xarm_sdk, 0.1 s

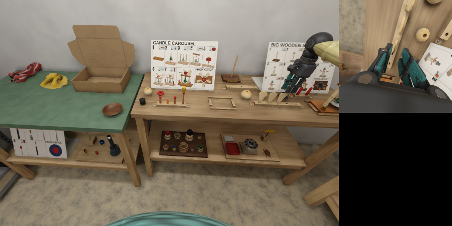R 846 -612 941, 0 0 -100, 100 -1 0, 26. Base. Head 3 43. Camera 133 3 1393, 73 3 -68, 5 -100 0
arm.set_servo_cartesian([845.6, -611.6, 940.9, 179.8, 0.1, 89.1])
arm.set_gripper_position(197)
base.move(0.0, 0.0, 0.0)
head.move(2.6, 42.8)

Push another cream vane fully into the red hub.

arm.set_servo_cartesian([844.6, -611.5, 926.0, 179.8, 0.1, 89.1])
